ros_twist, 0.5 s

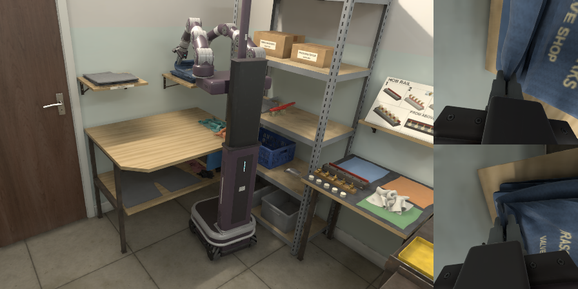R 723 -106 1250, 47 8 -88, -86 -15 -48, 9. L 690 91 1251, 48 8 -87, -86 -15 -49, 8. Base. Camera -1618 1051 1744, 78 -46 -43, -48 -87 6

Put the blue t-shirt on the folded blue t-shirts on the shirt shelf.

right_twist: {linear: {x: 0.004, y: 0.002, z: -0.004}, angular: {x: 0.00, y: 0.00, z: 0.00}}
right_gripper: {position: 0.005}
left_twist: {linear: {x: 0.003, y: 0.000, z: -0.004}, angular: {x: 0.00, y: 0.02, z: 0.01}}
left_gripper: {position: 0.005}
cmd_vel: {linear: {x: 0.000, y: 0.000}, angular: {z: 0.000}}
